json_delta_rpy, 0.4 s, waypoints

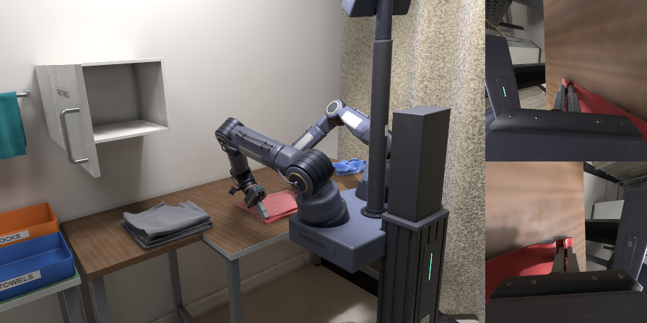R 379 -128 21, -74 4 -67, -67 3 74, 4. L 391 127 23, -74 3 -67, 67 -3 -74, 4. Base. Camera -707 957 665, 80 -53 -28, -57 -82 -6

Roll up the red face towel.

{"right": {"position": {"x": -2.3, "y": -0.1, "z": 3.7}, "grip": 0.13}, "left": {"position": {"x": -2.9, "y": -0.3, "z": 2.9}, "rotation": {"roll": 0.0, "pitch": 0.1, "yaw": 0.0}, "grip": 0.13}, "base": {"forward": 0.0, "left": 0.1, "turn_left": 0.0}}
